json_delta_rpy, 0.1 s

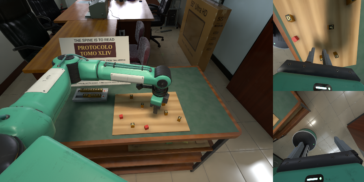R 404 -414 324, 0 0 -100, 0 -100 0, 110. L 544 117 60, 0 0 -100, 100 6 0, 26. Base. Head 25 45. Camera 128 33 602, 64 30 -71, 42 -91 0

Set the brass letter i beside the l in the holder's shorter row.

{"left": {"position": {"x": 4.6, "y": -28.1, "z": -0.5}, "rotation": {"roll": 0.1, "pitch": 0.1, "yaw": -1.5}}}
